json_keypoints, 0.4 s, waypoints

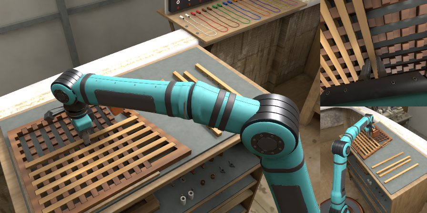R 566 610 48, 0 0 -100, 97 25 0, 17. Camera -143 564 788, 70 -22 -67, -32 -95 -2
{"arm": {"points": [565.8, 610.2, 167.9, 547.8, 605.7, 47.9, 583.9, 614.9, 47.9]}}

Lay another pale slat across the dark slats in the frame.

{"arm": {"points": [566.6, 610.1, 168.2, 542.8, 604.1, 48.3, 589.5, 616.1, 48.1]}}
